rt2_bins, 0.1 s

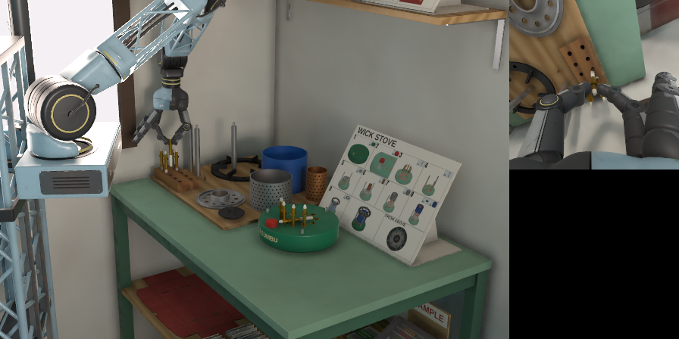R 290 617 972, -5 1 -100, -100 -2 5, 5, tips 0 -15 175, 30 110 169, 0 13 177, -30 110 168. Base. Camera 386 -1726 1717, 7 94 -34, 100 -8 1

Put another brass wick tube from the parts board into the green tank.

0 137 119 138 127 128 122 255 128 128 128 128 128 128 128 128 128 128 126 129 128 128 128
